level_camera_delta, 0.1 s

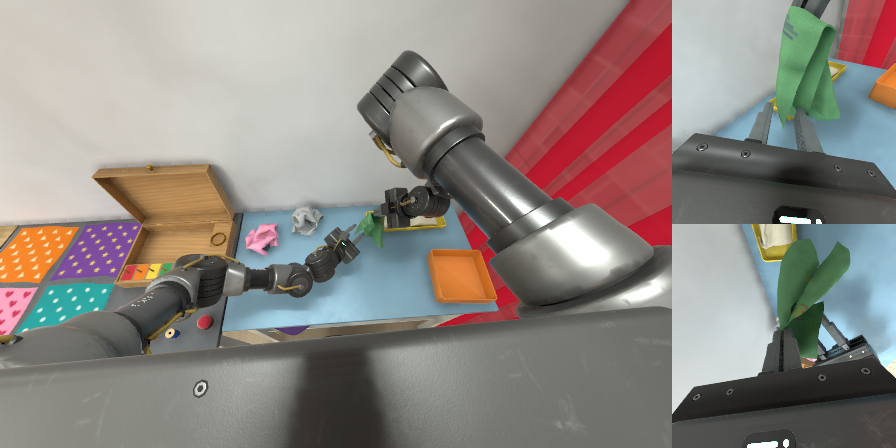R 136 590 427, -41 81 43, 7 50 -87, 2. L 75 681 410, 58 31 75, 66 36 -66, 31. Base. Head -5 57. Camera 838, 0 84 54, 100 0 0

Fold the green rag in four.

R500500500500500500502 L500500500500500500470 B500500500 E501500
